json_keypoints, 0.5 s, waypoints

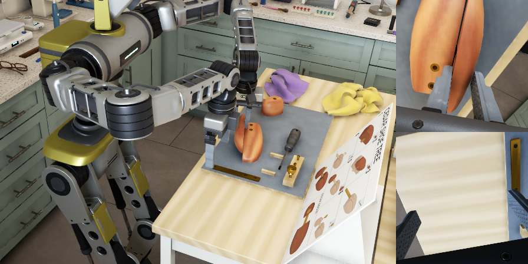R 400 -99 160, 0 0 -100, 0 100 0, 110. L 386 179 76, -1 0 -100, -97 -25 1, 24. Base. Camera 684 -1082 876, -27 79 -55, 94 35 4
{"right": {"points": [400.0, -99.1, 280.0, 400.0, -164.1, 160.0, 400.0, -34.1, 160.0]}, "left": {"points": [387.2, 179.3, 196.5, 364.3, 173.5, 76.7, 407.4, 184.6, 76.2]}, "base": [0.0, 0.0, 0.000]}

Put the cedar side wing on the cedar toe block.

{"left": {"points": [387.3, 180.6, 190.4, 366.3, 175.3, 70.6, 405.7, 185.4, 70.2]}, "base": [0.0, -0.1, 0.000]}
